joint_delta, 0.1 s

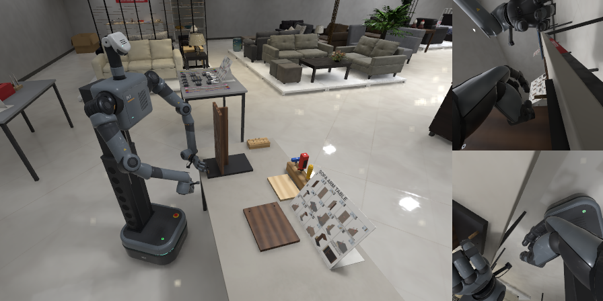R joints 24 20 -65 59 102 -46 73, 364 47 744, -33 94 -5, 8 -3 -100, 12, tips 17 32 124, 25 61 125, 6 61 125, -14 62 121. L joints 34 31 -124 49 -76 -80 111, 455 167 781, 95 12 -30, -22 90 -36, 7, tips 17 -30 108, 25 -63 109, 6 -44 75, -13 -40 67. Torso joints 821. Base. Camera 929 -1043 1799, -23 80 -56, 96 26 -1

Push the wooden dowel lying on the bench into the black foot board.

Rt500500500i500500500m500500500r500500500 L519530502559497498476501t500500500i500500500m500500500r500500500 B500500500
